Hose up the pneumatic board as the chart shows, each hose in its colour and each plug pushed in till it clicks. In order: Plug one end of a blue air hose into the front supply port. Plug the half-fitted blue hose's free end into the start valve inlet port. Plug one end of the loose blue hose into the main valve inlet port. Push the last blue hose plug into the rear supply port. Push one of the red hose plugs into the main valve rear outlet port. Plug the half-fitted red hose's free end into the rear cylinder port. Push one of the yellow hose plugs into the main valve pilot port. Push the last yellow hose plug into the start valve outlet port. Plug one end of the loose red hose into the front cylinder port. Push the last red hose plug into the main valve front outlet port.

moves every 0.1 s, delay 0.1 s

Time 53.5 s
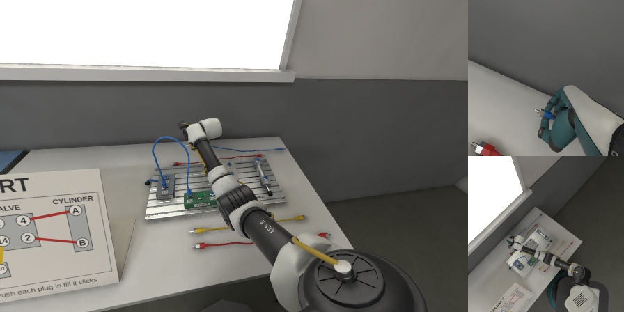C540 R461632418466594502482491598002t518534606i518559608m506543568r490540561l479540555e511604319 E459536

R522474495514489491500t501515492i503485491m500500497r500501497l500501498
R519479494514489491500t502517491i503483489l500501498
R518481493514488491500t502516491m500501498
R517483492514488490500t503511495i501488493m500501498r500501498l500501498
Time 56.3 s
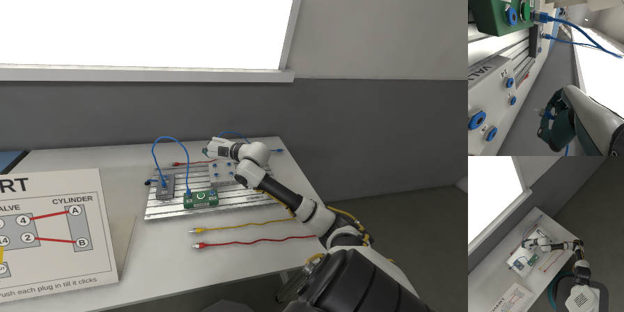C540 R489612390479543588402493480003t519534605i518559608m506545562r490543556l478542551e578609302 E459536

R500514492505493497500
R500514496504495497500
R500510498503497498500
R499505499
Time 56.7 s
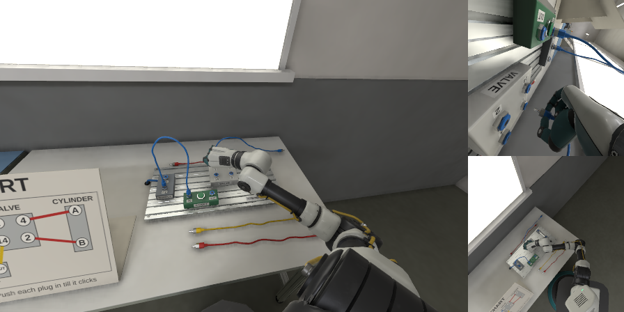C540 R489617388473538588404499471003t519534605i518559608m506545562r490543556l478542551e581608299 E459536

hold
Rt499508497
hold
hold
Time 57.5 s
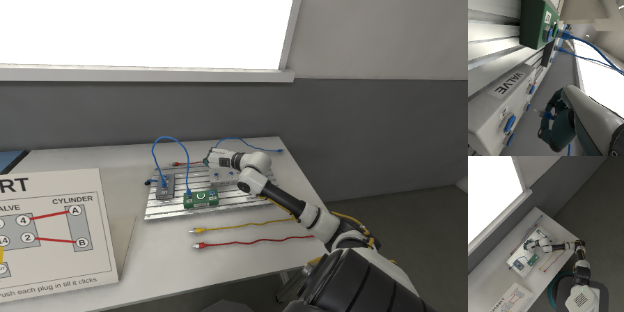C540 R489619388472538588404500470003t517533606i518558608m506545562r490543556l478542551e581609298 E459536

hold
R500501498501499501500t501510495i502489493
R501504498502499502500t501511495
R501506498502500502500i502488493
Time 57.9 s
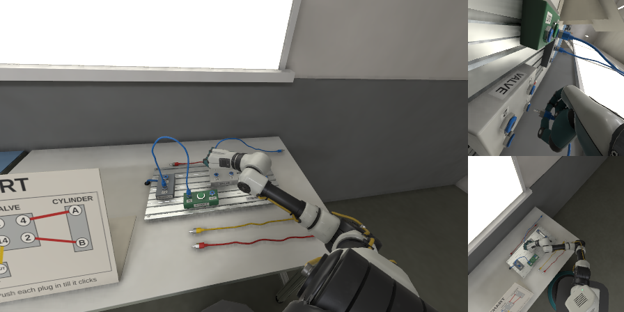C540 R489620388472537589405499470003t517533606i518558607m506545562r490543556l478542551e581609298 E459536

R500504498502500502500
R499503499
R499503499
R500504499
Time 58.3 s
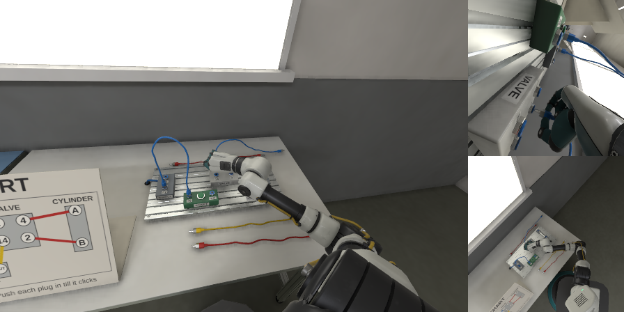C540 R489622388471534589405498470003t517533606i518558607m506545562r490543556l478542551e581611296 E459536

R500505499
R501507499
R501508499t502514493i503486492
R502509500t503516492i503484490
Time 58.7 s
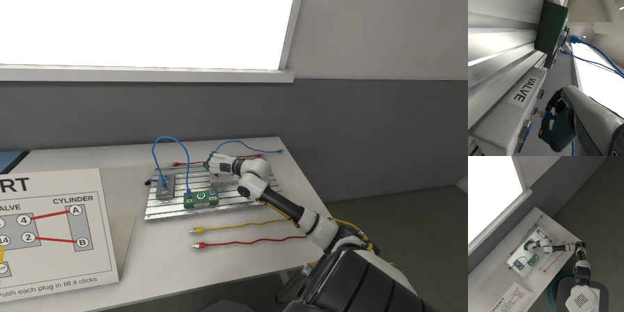C540 R489624388470534589405497469003t516534606i518558607m506545562r490543556l478542551e580612296 E459536

R502508500t504518490i504482488
R502510500t505520488i505480486
R503512501t505522486i505478484
R503514501t505523486i505477483
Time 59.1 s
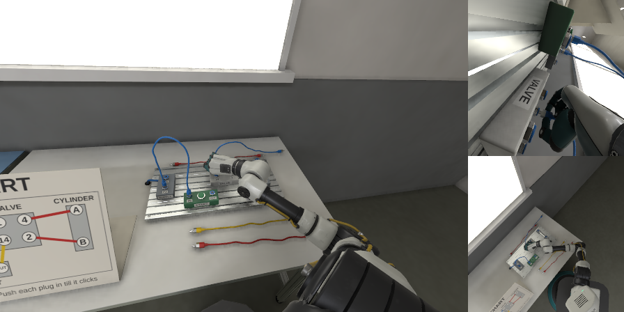C540 R489625389470533590405497469002t516535605i518558607m506545562r490543556l478542551e580613296 E459536

R504515501t505523486i505477484
R504515501
R504516501
hold
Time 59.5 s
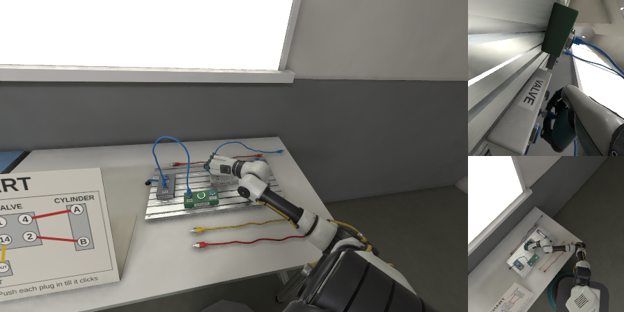C540 R489626389470533590405497469001t514536604i518559607m506545562r490543556l478542551e580613296 E459536

hold
hold
R504514502
R504514503
hold
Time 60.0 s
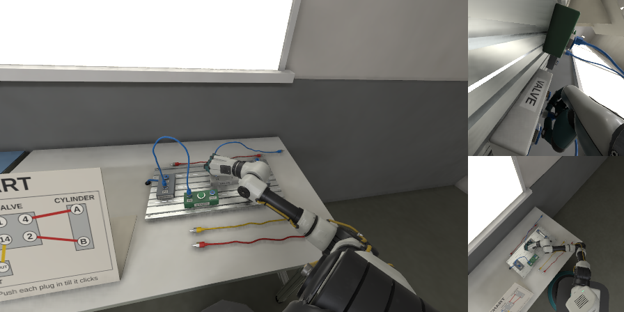C540 R489626389470533589405496469001t512536604i518559607m506545562r490543556l478542551e580613296 E459536

hold
hold
hold
hold
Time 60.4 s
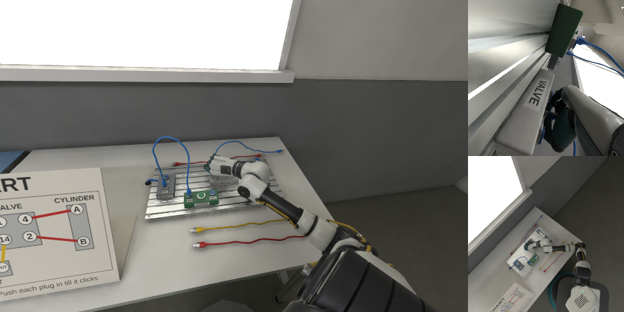C540 R489627389470533589405496469001t513536604i518559607m506545562r490543556l478542551e579613296 E459536

hold
R502504500t506517491i504481489
R500498499t502506497i501492497
R500497499t500499500i500501500
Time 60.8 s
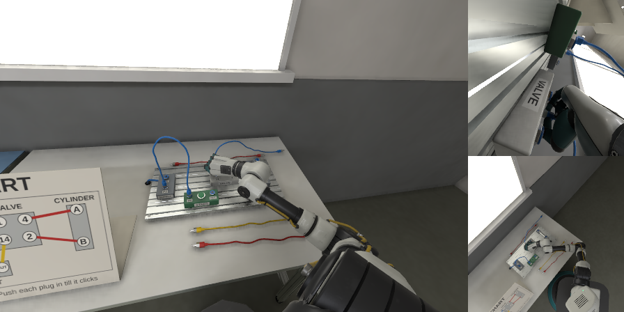C540 R489627389470534589405497470001t514536605i518559608m506545562r490543556l478542551e580613296 E459536

Rt499497500i500502500
Rt499495500i500504499
Rt501490502i499507499m500499505r500498503l501498504
Rt503493502i499507499m500498507r500499503l500499503
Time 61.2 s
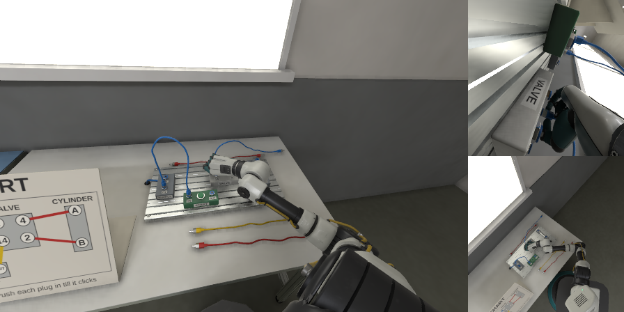C540 R489626388471534589405497470008t513531605i518564608m506545562r490543556l478542551e580613295 E459536

Ri499504500m500499508r500498506l501498506
Rt503499500m500500506r500499503l500500503
R500496497t502498500i500501501m500500505r500500502l500500503
R502486492500502500500r500500502l500500502
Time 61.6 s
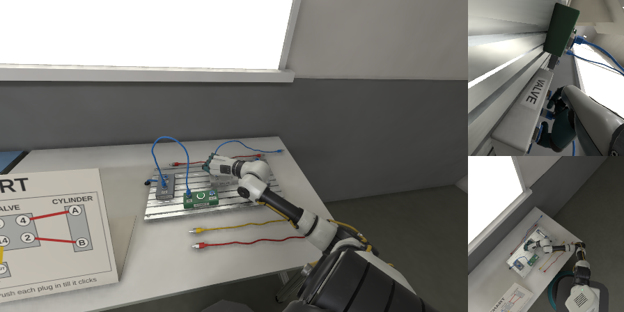C540 R489626388471534589405498470016t516525606i517569607m506544571r490541562l478540556e579613295 E459536

R504473488499503500500t500499500m500500502
R505460496497504499500r500500502
R505452510496505499500r500500502l501500501
R504450525496507499500
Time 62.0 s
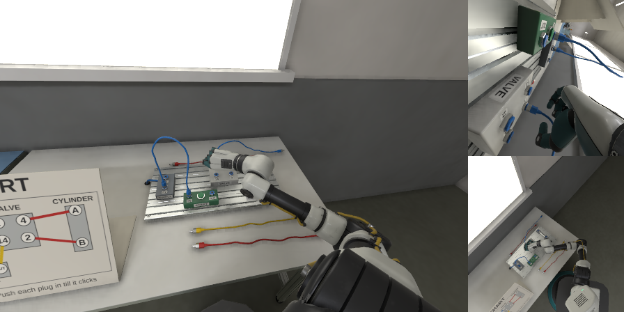C540 R490618386474536589404497473018t517524607i517570608m506544574r490541563l478540558e585607297 E459536

R503451533496507499500
R505454538496508499500r500499501l500499501
R510457541495510499500
R516464542494513500500
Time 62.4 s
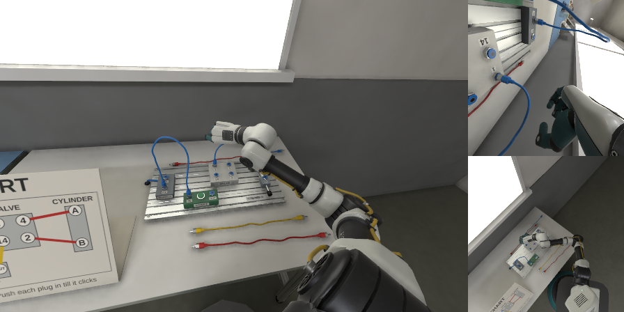C540 R493599398483542589402497482018t517524606i517570608m506544574r490541565l479539559e581598309 E459536

R522470543493515500500
R529479542493517501500
R534487540493518501500
R539497535493520502500
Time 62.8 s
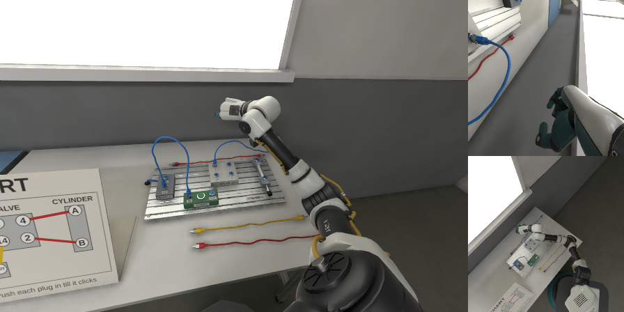C540 R504587418502552586400496505018t517524606i517570608m506544574r490540566l478539560e568598318 E459536

R542505531494520502500
R545515525495520502500
R546523519495519503500
R546531513496517503500
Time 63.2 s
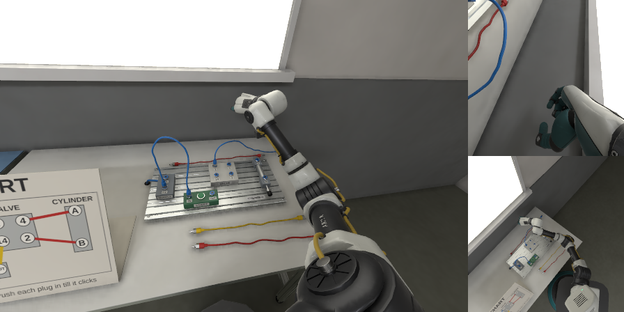C540 R522591430522560577405494532018t517524606i517570608m506544574r490540566l478539560e564596321 E459536

R543536507498514502500
R538539501499511502500
R533538498499509502500
R529535497499508502500
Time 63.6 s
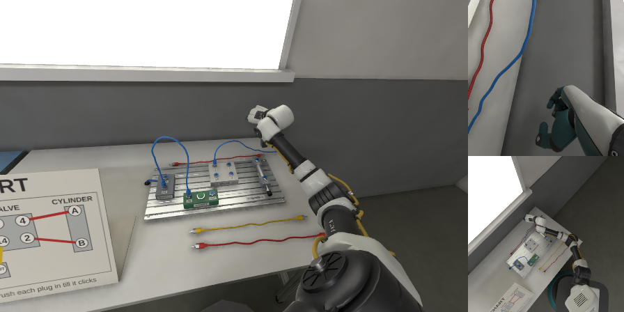C540 R539606432533564570413492549018t517524606i517570608m506544574r490540566l478539560e572596317 E459536

R525531497499507501500
R518523497499507501500
R513515497499507502500
R506507498500505501500
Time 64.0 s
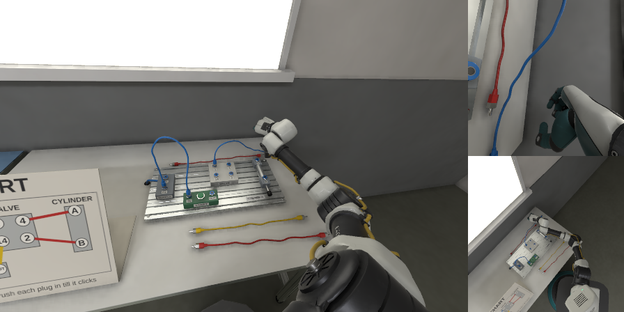C540 R548618431539566565419491558018t517524606i517570608m506544574r490540566l478539560e577597313 E459536

hold
hold
R500497498500500500500
hold
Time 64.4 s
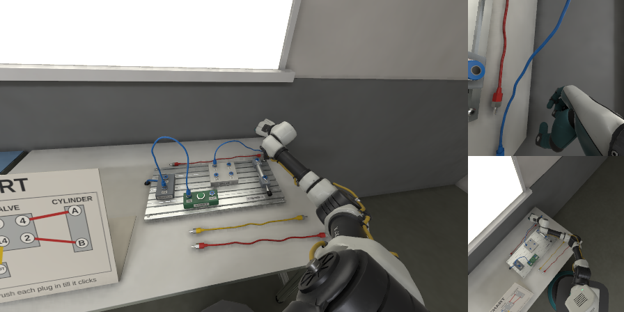C540 R549620431540566564421490560018t517524606i517570608m506544574r490540566l478539560e577598312 E459536

hold
B502504500
B507514500
B513524500
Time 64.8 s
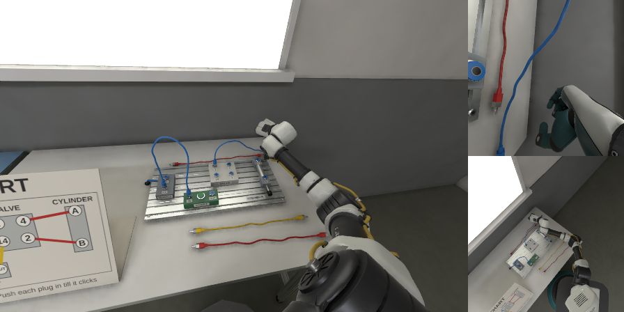C541 R549620431540566563421490560018t517524606i517570608m506544574r490540566l478539560e576598312 E459536

B515528499
B512522499
hold
hold
